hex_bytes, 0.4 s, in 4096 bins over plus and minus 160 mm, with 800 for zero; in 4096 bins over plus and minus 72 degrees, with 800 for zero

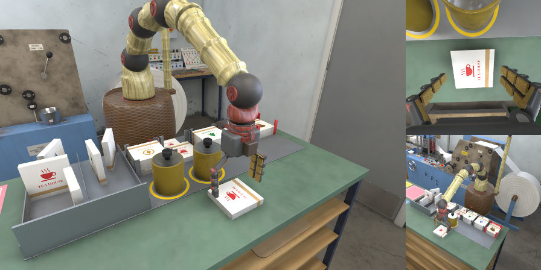R 96 409 513, 0 100 0, 84 0 54, 132. Base. Camera 456, 0 43 90, 100 -1 0

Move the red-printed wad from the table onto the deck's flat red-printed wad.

8018029637FD7FC8004D9800800800
